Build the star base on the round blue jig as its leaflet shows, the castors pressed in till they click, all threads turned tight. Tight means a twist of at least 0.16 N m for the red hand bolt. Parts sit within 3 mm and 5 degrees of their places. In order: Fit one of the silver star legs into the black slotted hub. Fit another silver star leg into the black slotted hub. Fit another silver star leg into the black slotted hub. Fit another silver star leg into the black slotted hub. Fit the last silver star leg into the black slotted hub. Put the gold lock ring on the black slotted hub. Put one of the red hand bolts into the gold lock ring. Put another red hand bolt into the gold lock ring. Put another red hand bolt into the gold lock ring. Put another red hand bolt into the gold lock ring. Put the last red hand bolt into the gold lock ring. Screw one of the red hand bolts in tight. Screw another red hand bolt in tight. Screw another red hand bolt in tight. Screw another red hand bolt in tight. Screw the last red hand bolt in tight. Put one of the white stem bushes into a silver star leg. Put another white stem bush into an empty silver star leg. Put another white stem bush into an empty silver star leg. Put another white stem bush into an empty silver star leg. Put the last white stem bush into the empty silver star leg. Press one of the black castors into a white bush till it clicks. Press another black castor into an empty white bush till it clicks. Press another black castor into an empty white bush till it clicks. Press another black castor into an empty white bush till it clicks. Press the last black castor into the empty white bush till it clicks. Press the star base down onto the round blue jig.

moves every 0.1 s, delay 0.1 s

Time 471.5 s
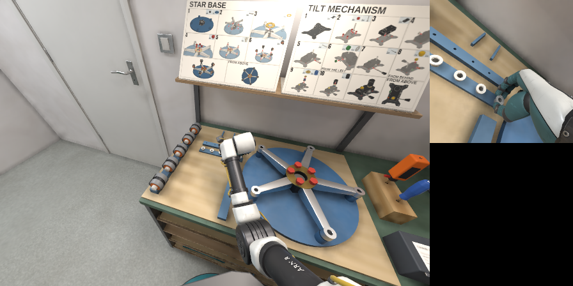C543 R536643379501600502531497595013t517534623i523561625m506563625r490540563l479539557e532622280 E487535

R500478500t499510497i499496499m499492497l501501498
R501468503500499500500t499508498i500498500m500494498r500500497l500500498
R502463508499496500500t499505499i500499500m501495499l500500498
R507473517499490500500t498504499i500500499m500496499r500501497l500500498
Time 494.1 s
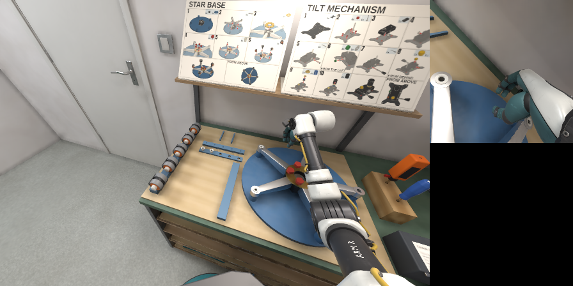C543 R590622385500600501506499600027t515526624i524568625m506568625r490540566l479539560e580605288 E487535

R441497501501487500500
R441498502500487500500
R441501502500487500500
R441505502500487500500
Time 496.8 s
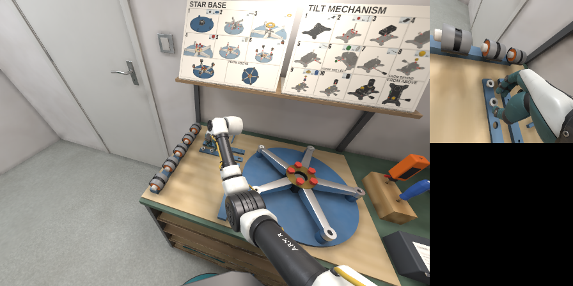C543 R501637390498600502441497581027t515526624i524568625m506568625r490540566l479539560e524607294 E487535

R499510499500500499500
R499514499
R499513499
R500508499
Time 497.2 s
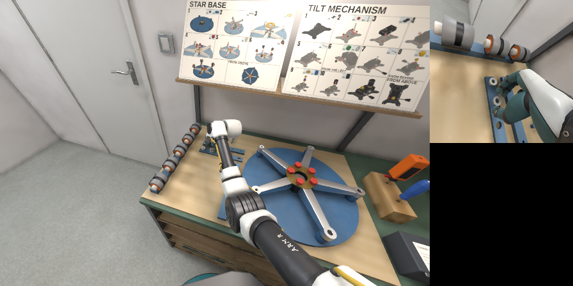C543 R501641391499600502441498581027t515526624i524568625m506568625r490540566l479539560e524607294 E487535

hold
hold
Rt500505500i500496500m500496500
hold
Ri500496500m500496500
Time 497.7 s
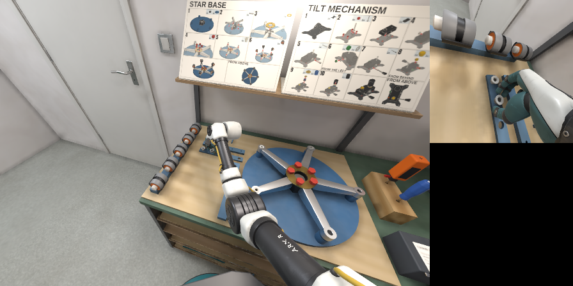C543 R501643390499600502441498581025t515527624i524567625m506567625r490540566l479539560e524608293 E487535

Rt501504499i499498500m500499500
Rt502516495i499493498m500493497r500500498l500500498
Rt503526490i498488496m499488495r500500497
R499496499t503525490i498487495m499487495l501500497
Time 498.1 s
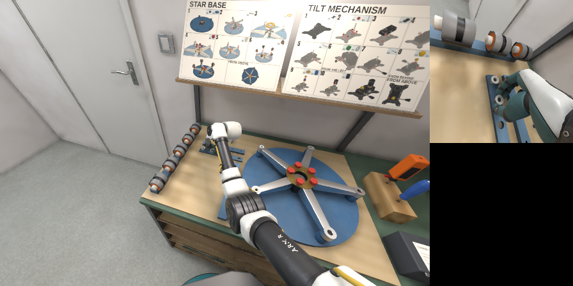C543 R501643390499600502441498581015t515533624i524563625m506564625r490540566l479539559e524608293 E487535

R499489499t502522491r500500497
R500479499t501520492i498488496m500489495r500500497l501501497
R502469500500502500500t501517494i498490497m501490496r500500497
R507463503500505500500t500515495i498492498m501492497r500500497l500500498
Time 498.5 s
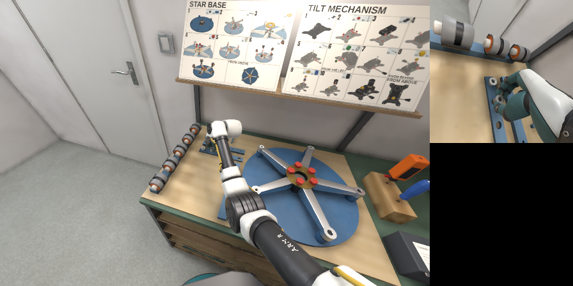C543 R501640390499600502441498581012t516535623i524562624m505563625r490540562l479540556e524607294 E487535

R515464508500510500500t500513496i499494499m500493498r500500497l500500498
R523470512499515499500t500510497i499495499m500495498l500500498
R528477514498518499500t500507498i499496499m500496499r500501498l500501498
R528481514499518499500t500504499i499498499m500497499
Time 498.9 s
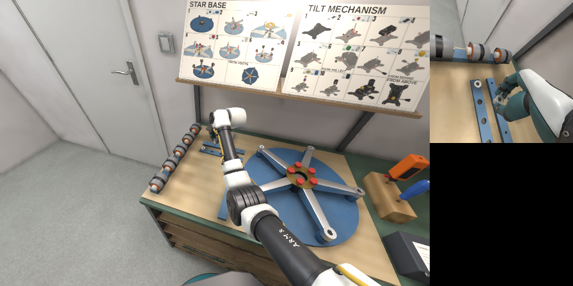C543 R507626394499600502452498588014t514534624i524562625m506563625r491540558l479540553e525603298 E487535

R524485512499516499500t500503499m500498499r499501499l500501499
R517488509499512500500t501502499i500499499m500499499r499502500l500501500
R509492504500507500500r499501501l500500501
Rt501506499i500498500m500497499
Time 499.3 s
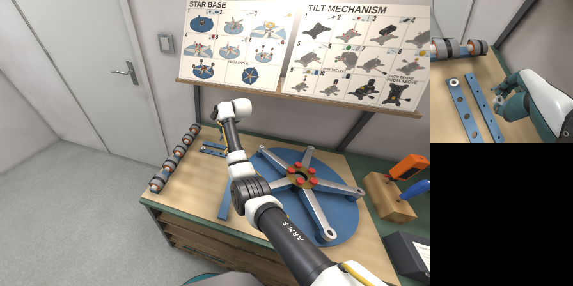C543 R516621399500600500473500596016t514532624i523563625m506564625r490541557l478541552e528598301 E487535

Rt501512497i499495499m500494498r500500501
R499498499t502519493i498490497m500490496
Rt502518494r500501499l500500499
Rt501512496i499493498m500493497r500501498l500501499 B500500498
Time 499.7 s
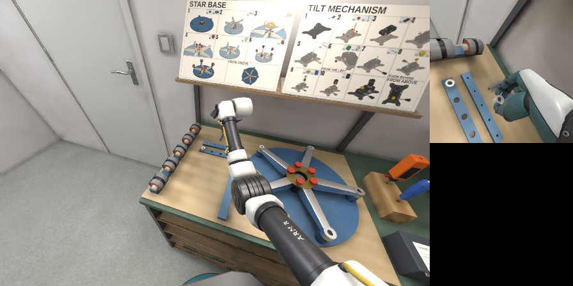C543 R518620399500600500476500597014t515534624i524562625m506563625r490542558l478541553e528598302 E487535

Rt501510497m500494498 B500501490
Rt501509497i499495498m500495498l500501499 B500502480
Rt500508498 B501503468
Rt500507498i499496499m500496498r500500499 B501504458
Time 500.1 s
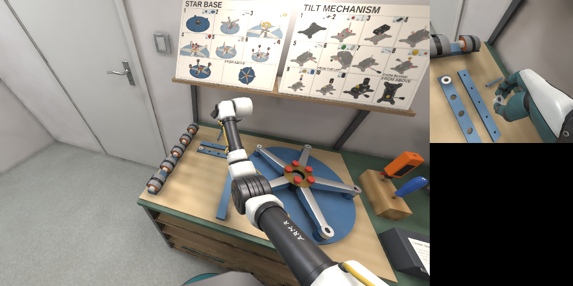C543 R518620399500600500475500597014t515533624i524562625m506563625r490543557l478542552e528598301 E487535

Rt501509497m500495498 B501505449
Rt501510497 B501506441
B501507432
Ri499495498 B501507426
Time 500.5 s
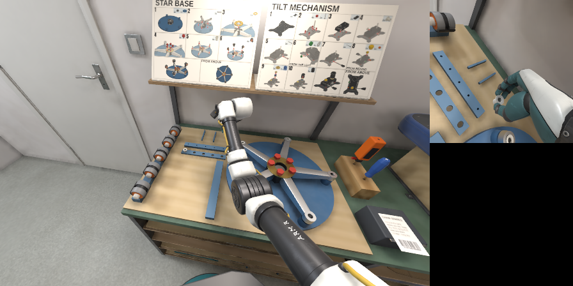C543 R517620399500600500475500597015t514533624i523562625m506563624r490543556l478542551e528598301 E487535

B501507422
B502507419
R500498499t501511497m499494498 B502508417
Rt502513496i499494499 B502508416
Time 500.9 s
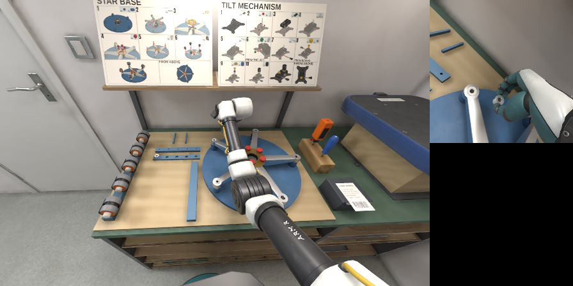C543 R518620399500600500475500597014t514533624i523562625m506563624r490543556l478542551e528598302 E487535

Rt502514496m500493498 B501508417
Ri499493498 B501508420
Rt501511497 B501507424
Rt501508497i500495498m500495498 B501506431
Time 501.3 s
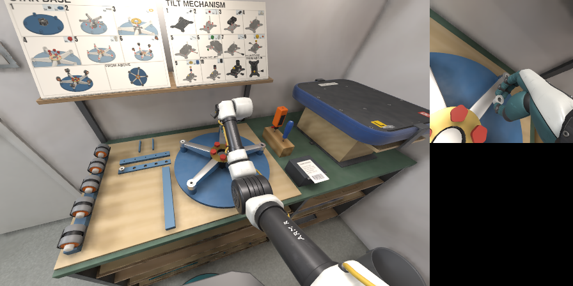C543 R518620399500600500475500597014t515534624i523562625m506563625r490543556l478542551e528598302 E487535

Rt501506498i500497499m500497498 B501506438
Rt500505499i500499500m500498499 B501506446
Rt501506499i499498500m500497499l501499500 B501505455
Rt501510497i499495498m500495498 B501503465
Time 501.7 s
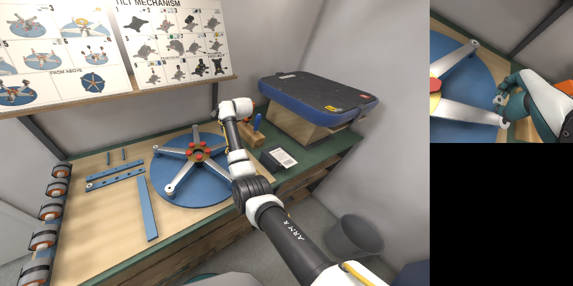C543 R518620399500600500475500597015t514533624i524562625m506563625r490543556l478542551e528598302 E487535

Rt501509497i499495498 B500502475
Rt501508498i499496499m500496499 B500501487
Rm499495499
Rt501511497i499494499m499494498
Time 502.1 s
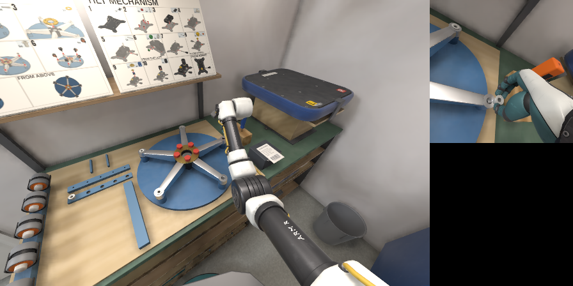C543 R518620399500600500475500597015t515533624i524562625m507563625r490543556l478541551e528598302 E487535

Rt501510497i499495499
Rt501508498i500496499m500496499
Rt501505499i500497499m501497499
Rt500504499i500498499m501498499r500500501l500500501
